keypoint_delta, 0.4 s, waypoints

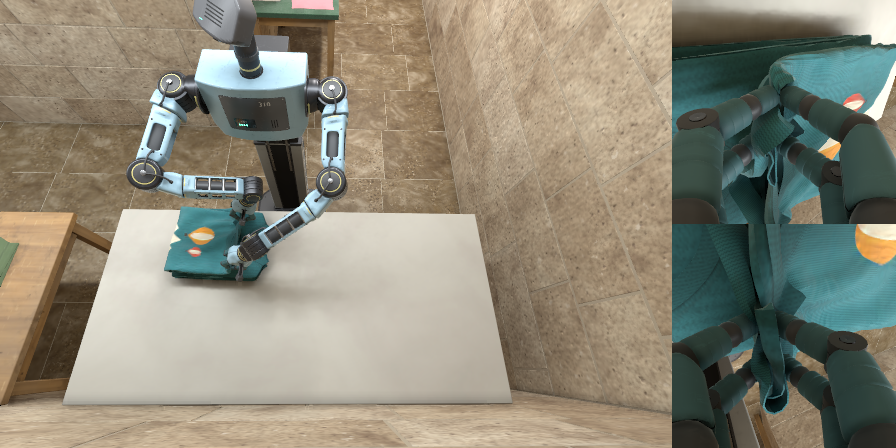R -342 1092 519, -44 90 1, -90 -44 2, 2, tips 18 -22 128, 19 -4 129, -19 -1 130, -19 -18 130. L -347 1092 326, -58 81 1, -81 -58 2, 0, tips 19 5 130, 19 -11 131, -19 -20 129, -19 -2 129. Base. Camera 1226, 3 91 40, 100 -3 0

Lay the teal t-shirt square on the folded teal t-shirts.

R515515500492496500500499500t500537478i500459446m500456444r500551452 L513514499500501501500501501t500464468i500550445m500548460r500459448 B500500500
